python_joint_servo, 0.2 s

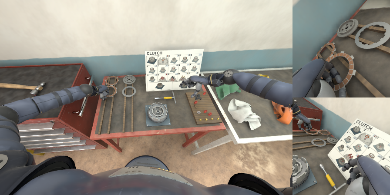R joints 81 58 -102 88 131 -35 -36, 555 -209 968, -14 34 -93, 72 68 14, 54, tips 15 0 124, 15 94 125, 6 44 74, -10 40 66, -21 39 60. L joints 51 59 -81 86 45 -32 40, 568 344 824, 0 0 -100, -99 14 0, 6, tips 18 -32 107, 18 -60 109, 7 -45 63, -10 -41 57, -22 -42 51. Torso joints 775. Base. Camera 122 6 1476, 58 5 -82, 8 -100 0
right.servo_j([1.406, 1.004, -1.783, 1.538, 2.282, -0.609, -0.635])
right.gripper.move(0.054)
right.move_thumb(0.015, 0.000, 0.124)
right.move_index(0.015, 0.094, 0.125)
right.move_middle(0.006, 0.044, 0.074)
right.move_ring(-0.010, 0.040, 0.066)
right.move_little(-0.021, 0.039, 0.060)
left.servo_j([0.888, 1.028, -1.414, 1.506, 0.793, -0.558, 0.697])
left.gripper.move(0.006)
left.move_thumb(0.018, -0.032, 0.107)
left.move_index(0.018, -0.060, 0.109)
left.move_middle(0.007, -0.045, 0.063)
left.move_ring(-0.010, -0.041, 0.057)
left.move_little(-0.022, -0.042, 0.051)
torso.move(0.775)
base.move(0.000, 0.000, 0.000)

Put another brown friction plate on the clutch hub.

right.move_middle(0.006, 0.043, 0.074)
left.servo_j([0.903, 1.043, -1.409, 1.532, 0.809, -0.579, 0.688])
left.gripper.move(0.000)
left.move_thumb(0.018, -0.041, 0.103)
left.move_index(0.020, -0.050, 0.103)
left.move_ring(-0.011, -0.042, 0.057)
left.move_little(-0.021, -0.041, 0.051)
